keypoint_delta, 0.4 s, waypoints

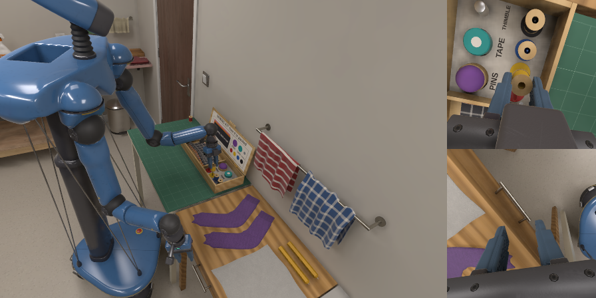R -53 1016 592, 26 97 1, -97 26 -3, 40. L 42 1011 1178, 14 96 -22, -84 0 -55, 29. Base. Camera 1108, 6 60 80, 99 -10 0

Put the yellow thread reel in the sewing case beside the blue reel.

R500499500 L499514500506500503496500497 B500500500
